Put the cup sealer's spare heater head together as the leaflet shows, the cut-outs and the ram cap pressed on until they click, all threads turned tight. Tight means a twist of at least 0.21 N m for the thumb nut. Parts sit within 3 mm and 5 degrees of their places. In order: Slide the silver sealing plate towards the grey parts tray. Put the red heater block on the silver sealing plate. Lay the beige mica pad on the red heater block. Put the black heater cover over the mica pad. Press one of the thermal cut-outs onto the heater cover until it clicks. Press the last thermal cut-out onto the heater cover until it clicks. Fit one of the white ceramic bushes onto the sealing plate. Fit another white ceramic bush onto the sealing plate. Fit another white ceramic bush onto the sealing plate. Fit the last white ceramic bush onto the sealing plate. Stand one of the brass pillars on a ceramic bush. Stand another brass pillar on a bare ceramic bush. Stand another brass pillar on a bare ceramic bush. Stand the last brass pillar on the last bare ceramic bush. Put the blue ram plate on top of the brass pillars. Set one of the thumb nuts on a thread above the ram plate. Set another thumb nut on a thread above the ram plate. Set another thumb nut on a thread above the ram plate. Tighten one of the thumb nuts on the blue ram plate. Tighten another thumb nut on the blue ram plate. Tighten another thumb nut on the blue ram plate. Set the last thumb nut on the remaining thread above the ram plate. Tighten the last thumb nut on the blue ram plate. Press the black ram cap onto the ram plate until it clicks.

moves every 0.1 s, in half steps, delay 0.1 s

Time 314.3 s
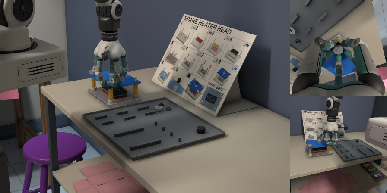C520 R470633647500600500433500574034t500475647i524492647m515520646r485520647l476493647e443484600

R500498498502398500500
R500498498502432500500
hold
R500498498500496498500
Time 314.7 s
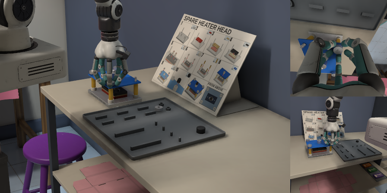C520 R470633647499600500403499524034t500475647i524492647m515520646r485520647l476493647e443484600

hold
R500498498500500500500
hold
R500498496
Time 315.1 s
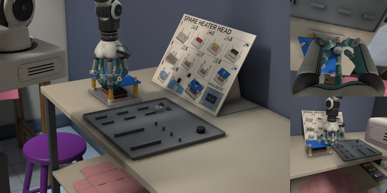C520 R470633647500600500403500523034t500475647i524492647m515520646r485520647l476493647e443484600

Rt500502500i498500500r501499500l502500500
R500498498500502500500t500505500i495501500m498497501r503496500l506501500
R500498498500506500500t500508500i492503500m496494501r505493500l506502500
R500498498500522500500t500505500i495502500m494491500r503496500l506502499
R500498496500544500500t500500499i494502499m496495499r503495499l501501499
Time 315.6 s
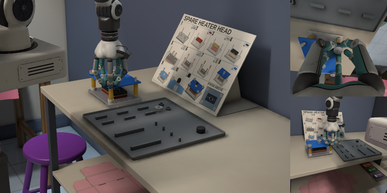C520 R470633647500600500404500527025t500480647i519494647m513517647r488516647l480493648e443484600

R500498496500572500500t500503499i497501499m498498499r501498499l503501499
R500498496500594500500t500511495i487504493m492489493r508488493l515504493
R500498496500604500500t500520489i476508484m485480483r515478483l528507483
R500498496500606500500t500525483i468511475m479473474r520471474l535509474
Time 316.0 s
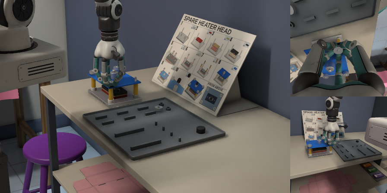C520 R470633647500600500434500575022t500481647i517494647m511515647r489516647l480495647e443484600

R500498496500606500500t500524484i469510476m479473475
R500496496500606500500t500523485i470509477m479474476r519472475l534509475
R500496496500606500500
R500496496502608500500
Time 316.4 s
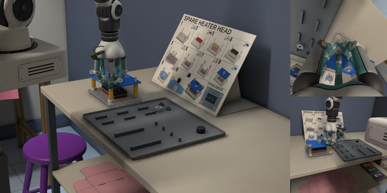C520 R470633647500600500506500600020t500483646i517496646m511514646r490515646l481495647e443484600

R500496496502608500500
R500496496500606502500
R500496496500606502500
R500496496500608500500
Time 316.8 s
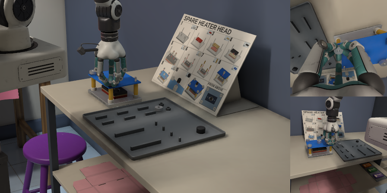C520 R470633647500600500575500566020t500483646i517496646m511514646r490515646l482495647e443484600

R498496496500608500500
R498496494500604500500m478475476l533508476
R500496494500586500500
R498496494500564500500
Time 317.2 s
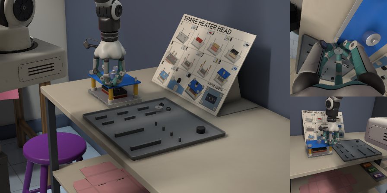C520 R470633647500600500600500494020t500482646i517495646m511514646r490515646l482495647e443484600

R498494494500536500500
R498494494500514500500
Rt500523486i469508478m477476476
hold
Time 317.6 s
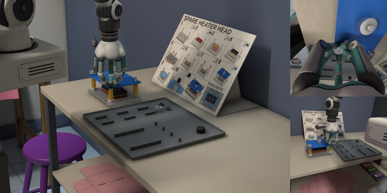C520 R470633647500600500596500472020t500482646i517495646m512514646r490515646l482494646e443484600

R498496494500502502500
R498496494500534502500
R498496494500568500500
R498496494500556500500i469508477m476476475r518471476l532509476
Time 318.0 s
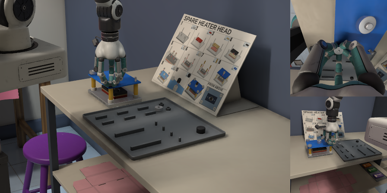C520 R470633647500600500590500456020t500482646i517495646m512513646r490515646l482494646e443484600

R498496496500524500500
hold
hold
R498496496500540500500i469510477m475477475r516471476
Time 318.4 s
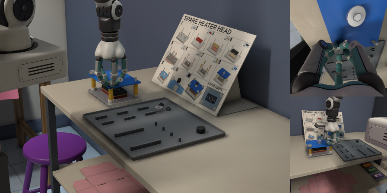C520 R470633647500600500580500440020t500482646i517494646m512513646r491515646l482494646e443484600

R498494496500574500500
R498494494500556500500
hold
R498496496500504500500i470510477m473478475
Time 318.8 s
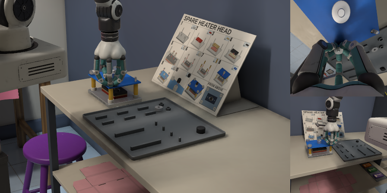C520 R470633647500600501554500416020t500482646i517494646m513513646r491515646l482495646e443484600

hold
Rr515470475l533508476
R498494496500506500500
R498494496500540502500
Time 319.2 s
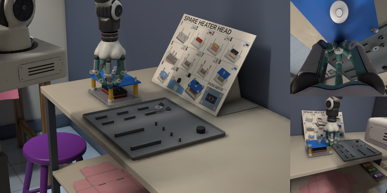C520 R470633647500600501554500416020t500482646i516494646m513513646r491515646l482495646e443484600

R498496496500570502500i470511478m472479475l533507476
R498494496500556500500
hold
Rt501524485i471512478m471480475r514469476l533506476
